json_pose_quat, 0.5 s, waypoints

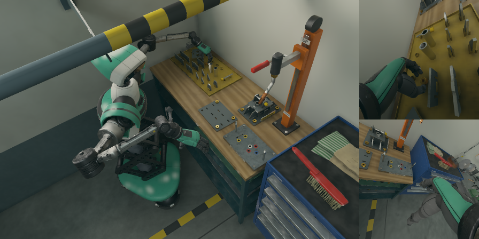R 420 -355 278, 0 0 -100, 100 0 0, 96, tips 15 -12 123, 21 106 124, 4 106 125, -13 107 122, -28 104 102. L 514 580 42, 1 1 -100, -87 49 -1, 32, tips 15 -24 124, 24 -70 125, 6 -71 125, -10 -40 66, -21 -39 59. Base. Camera 503 -985 1217, -12 64 -76, 99 1 -15
{"right": {"position": [0.420, -0.355, 0.278], "rotation": [0.000, -0.707, -0.707, 0.000], "gripper": 0.096, "thumb": [0.015, -0.012, 0.123], "index": [0.021, 0.106, 0.124], "middle": [0.004, 0.106, 0.125], "ring": [-0.013, 0.107, 0.122], "little": [-0.028, 0.104, 0.102]}, "left": {"position": [0.514, 0.580, 0.042], "rotation": [0.006, -0.507, 0.862, 0.000], "gripper": 0.032, "thumb": [0.015, -0.024, 0.124], "index": [0.024, -0.070, 0.125], "middle": [0.006, -0.071, 0.125], "ring": [-0.010, -0.040, 0.066], "little": [-0.021, -0.039, 0.059]}, "base": [0.000, 0.000, 0.000]}

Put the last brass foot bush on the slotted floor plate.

{"left": {"position": [0.514, 0.580, 0.027], "rotation": [0.007, -0.505, 0.863, 0.000], "gripper": 0.021, "thumb": [0.015, -0.029, 0.124], "index": [0.024, -0.066, 0.125], "middle": [0.006, -0.062, 0.125], "ring": [-0.010, -0.040, 0.065], "little": [-0.021, -0.039, 0.060]}, "base": [0.000, 0.000, -0.001]}
